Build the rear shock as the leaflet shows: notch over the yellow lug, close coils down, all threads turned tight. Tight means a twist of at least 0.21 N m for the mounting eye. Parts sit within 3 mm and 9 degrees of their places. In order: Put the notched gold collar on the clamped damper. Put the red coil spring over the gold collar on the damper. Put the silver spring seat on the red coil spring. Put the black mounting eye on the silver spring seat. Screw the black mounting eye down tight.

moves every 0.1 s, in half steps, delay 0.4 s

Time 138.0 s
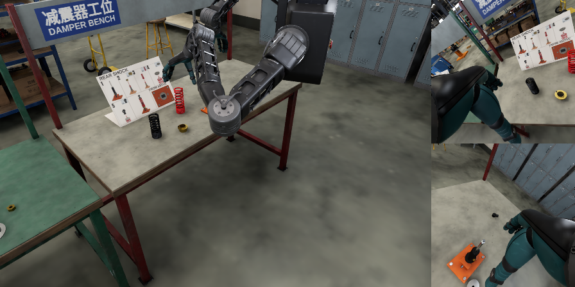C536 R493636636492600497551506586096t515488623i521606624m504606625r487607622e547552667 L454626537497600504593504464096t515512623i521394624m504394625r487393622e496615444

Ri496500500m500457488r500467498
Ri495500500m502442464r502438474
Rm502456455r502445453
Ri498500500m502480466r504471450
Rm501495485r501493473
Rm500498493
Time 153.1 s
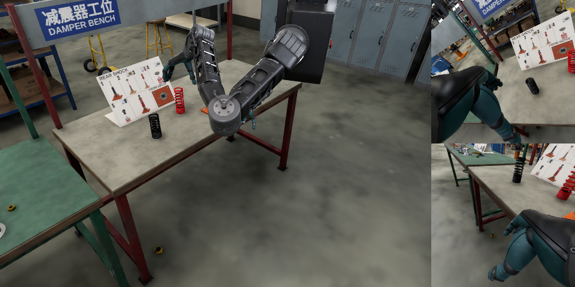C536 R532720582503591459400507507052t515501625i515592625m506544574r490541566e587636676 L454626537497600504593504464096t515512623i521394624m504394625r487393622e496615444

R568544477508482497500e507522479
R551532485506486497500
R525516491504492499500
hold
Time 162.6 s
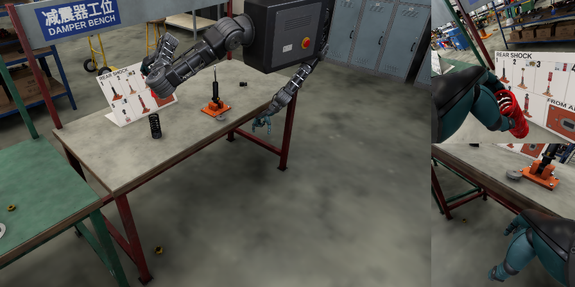C536 R555740603495594467411511544052t515501625i515592625m506544574r490541566e635646664 L402657628492597523599506511046t515487625i523426626m506426626r490457555e435626530

L423478419500472500500e495454463
L427482413498472500500e500454460
L434486406498472500500e500442460
L439490403498472502500e504442456
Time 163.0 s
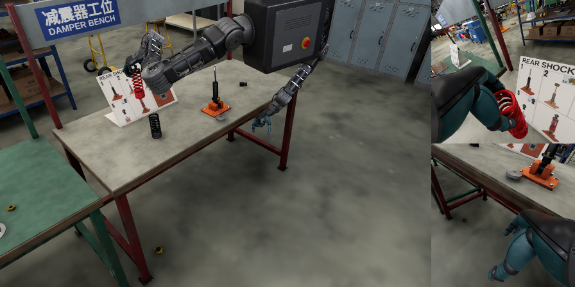C536 R555740603496594467411511544052t515501625i515592625m506544574r490541566e635646664 L383651614487597521595506530046t515487625i523426626m506426626r490457555e433618523

L445490403500472502500e511472463
L451494402500472500500e521508467
L460498397500472500500e529532468
L465498392498472502500
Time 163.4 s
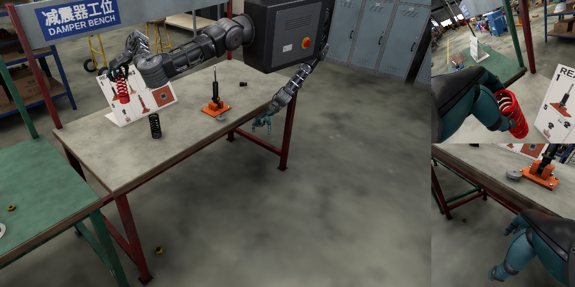C536 R555740603496594467411511544052t515501625i515592625m506544574r490541566e635646664 L368648595483597518587506548046t515487625i523426626m506426626r490457555e433608515

L471502389498472502500
L477504390500472500500
L485508389500472500500
L493510390498474502500
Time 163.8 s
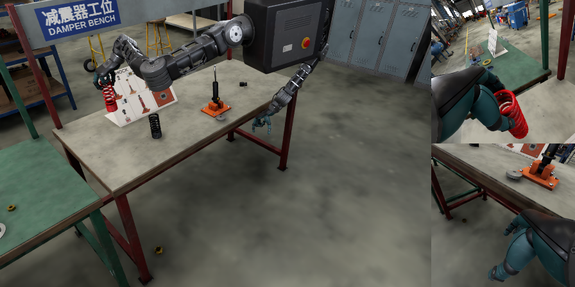C536 R555740603496594467411511544052t515501625i515592625m506544574r490541566e635646664 L358647574480597514576506565046t515487625i523426626m506426626r490457555e437607507

L501516389498474502500e540528473
L507520390500474500500e540524473
L513522391500474500500e542526476
L521524394498474500500e546526476
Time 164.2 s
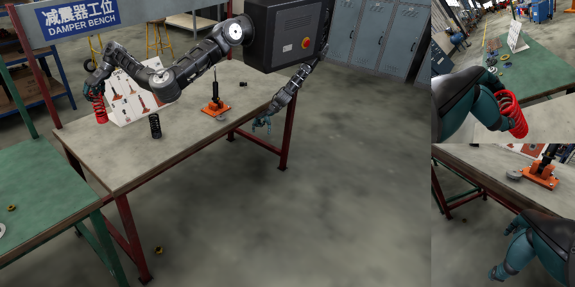C536 R555740603496594467411511544052t515501625i515592625m506544574r490541566e635646664 L354649550477597510561506579046t515487625i523426626m506426626r490457555e444616502

L527528397498476502500e548524476
L532532399500476502500e550524477
L538536402500476500500e551524479
L543538407500476500500e553522481
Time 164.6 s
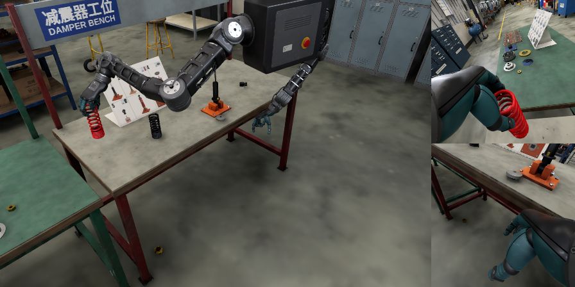C536 R555740603496594467411511544052t515501625i515592625m506544574r490541566e635646664 L356654526476597505545506589046t515487625i523426626m506426626r490457555e454623496

L549542410498478500500e555520481
L552546414498478500500e557518484
L556550419500478500500e557518486
L559554423500478500500e556518490
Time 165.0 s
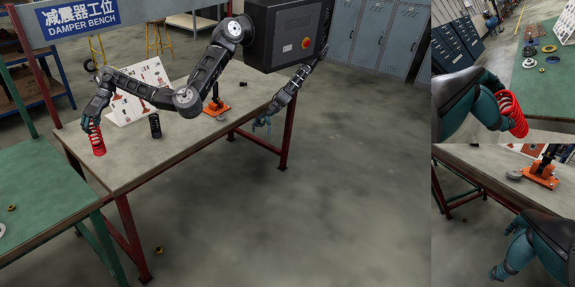C536 R555740603496594467411511544052t515501625i515592625m506544574r490541566e635646664 L363662504475597501529506596046t515487625i523426626m506426626r490457555e464628491

L563558428500478500500e558518492
L564560434498480500500e555518496
L567564441498480500500e555518500
L568566447500480500500e554518504
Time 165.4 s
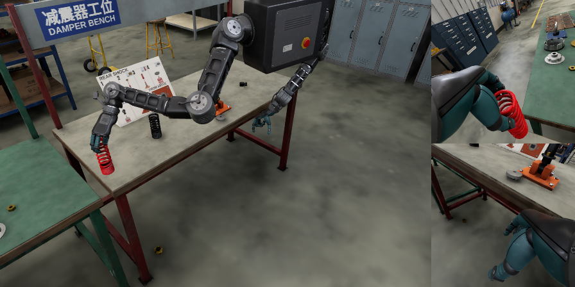C536 R555740603496594467411511544052t515501625i515592625m506544574r490541566e635646664 L374673486475597497513507599046t515487625i523426626m506426626r490457555e476632487

L571570453500480500500e552518505
L573574458500480500500e549518509
L571576466500480500500e545520512
L570578473500482500500e540520516
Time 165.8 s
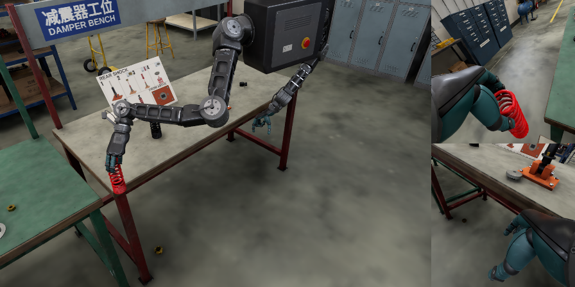C536 R555740603496594467411511544052t515501625i515592625m506544574r490541566e635646664 L388687472476597492498507600046t515487625i523426626m506426626r490457555e489636486

L570580479500482500500e538522519
L571582484500482500500t504465491i498518496e533522523
L568584491500482500500e529524526
L565582497500482500500e522524527
